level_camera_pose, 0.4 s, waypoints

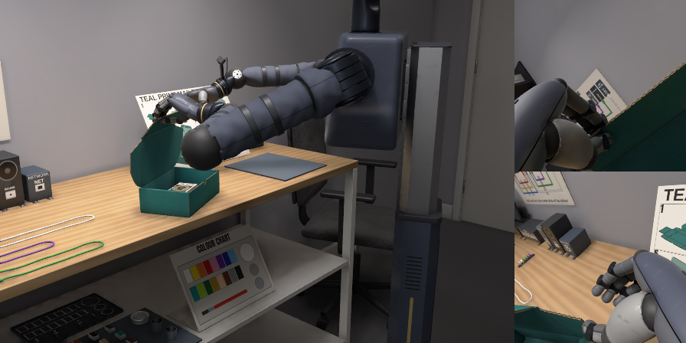R -228 332 1812, -28 57 -77, -94 1 35, 29, tips 15 25 124, 21 69 125, 4 69 125, -13 70 122, -27 72 109. L -266 300 1555, -78 56 29, 49 83 -28, 0, tips 16 -42 122, 21 -54 126, 5 -52 127, -14 -51 123, -28 -49 110. Base. Camera 1418, 0 28 96, 100 1 0
R443583703472557423406501535029t500500500i500500500m500500500r500500500l500500500 L433575639422556529549583472000t500500500i500500500m500500500r500500500l500500500 B500500500

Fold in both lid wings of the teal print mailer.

R442584703472557423406501535029i500500499 L434586638407515535511599487000t506464477i498526486m500516491r502509496l501501499
